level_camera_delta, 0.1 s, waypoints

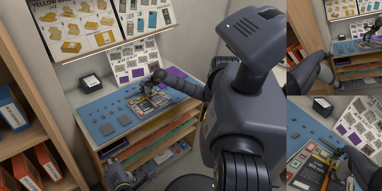R -8 776 886, -2 100 -7, -57 5 82, 47, tips 15 14 124, 24 76 125, 6 76 124, -10 40 67, -22 39 60. L -90 671 350, 16 83 54, 71 28 -64, 96, tips 15 12 123, 21 -106 124, 4 -106 125, -13 -107 122, -28 -104 102. Camera 817, -2 66 75, 100 4 0

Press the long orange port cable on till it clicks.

R502526498497500496502t500501500i500504501m501506503r499500499l500500500 L500502500500500500500
